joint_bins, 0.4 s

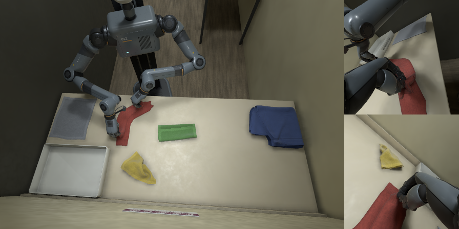R joints 24 58 -40 115 25 -74 68, 583 -252 75, 1 0 -100, 97 -25 1, 0, tips 16 50 118, 24 54 124, 6 55 123, -13 51 121. L joints 44 38 -68 126 42 -62 21, 400 -89 73, 0 0 -100, -34 94 0, 0, tips 17 -48 120, 25 -61 126, 6 -51 123, -13 -49 121. Torso joints 642. Base. Camera 1009 54 1196, -38 5 -92, 22 97 -4

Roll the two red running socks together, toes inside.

136 113 118 111 118 132 130 0 128 128 128 128 128 128 128 128 128 128 128 128 123 136 128 121 132 140 116 0 128 128 128 128 128 128 128 128 128 128 128 128 128 128 128 128
